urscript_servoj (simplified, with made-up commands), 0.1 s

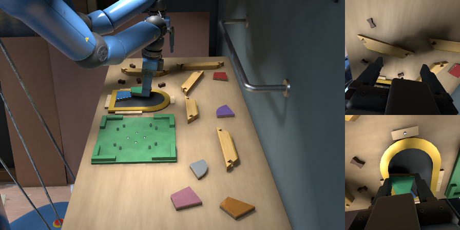R joints -41 35 57 9 -96 59, 465 172 44, -17 6 -98, -30 -95 -1, 58. L joints 15 26 85 -1 -111 58, 567 351 111, 0 0 -100, 95 -30 0, 94. Torso joints 641. Base. Camera 168 -1032 668, 27 82 -51, 95 -32 -1
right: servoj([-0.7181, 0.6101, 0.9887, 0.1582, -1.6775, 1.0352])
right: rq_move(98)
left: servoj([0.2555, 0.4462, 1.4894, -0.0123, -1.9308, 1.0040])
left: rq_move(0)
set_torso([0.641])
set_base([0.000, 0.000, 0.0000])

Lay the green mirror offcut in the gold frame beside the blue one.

right: servoj([-0.7215, 0.6130, 0.9810, 0.1587, -1.6724, 1.0378])
right: rq_move(122)
set_base([0.000, 0.000, -0.0002])
